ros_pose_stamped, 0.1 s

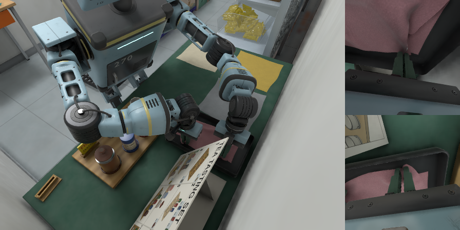R 523 -54 18, 0 1 -100, -95 -32 0, 7. L 665 5 33, 10 -36 -93, 96 27 0, 2. Base. Camera 833 -352 729, -49 38 -78, 65 76 -4
right_pose: {position: {x: 0.5230, y: -0.0542, z: 0.0178}, orientation: {x: -0.812, y: 0.583, z: 0.002, w: 0.002}}
right_gripper: {position: 0.0075}
left_pose: {position: {x: 0.6650, y: 0.0055, z: 0.0325}, orientation: {x: 0.595, y: 0.782, z: -0.113, w: 0.151}}
left_gripper: {position: 0.0021}
base: {forward: 0.0000, left: 0.0000, turn_left: 0.000}

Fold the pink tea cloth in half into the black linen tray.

right_pose: {position: {x: 0.5227, y: -0.0524, z: 0.0203}, orientation: {x: -0.812, y: 0.584, z: 0.001, w: 0.003}}
right_gripper: {position: 0.0063}
left_pose: {position: {x: 0.6650, y: 0.0062, z: 0.0360}, orientation: {x: 0.594, y: 0.782, z: -0.113, w: 0.151}}
left_gripper: {position: 0.0000}
base: {forward: -0.0001, left: 0.0000, turn_left: 0.000}
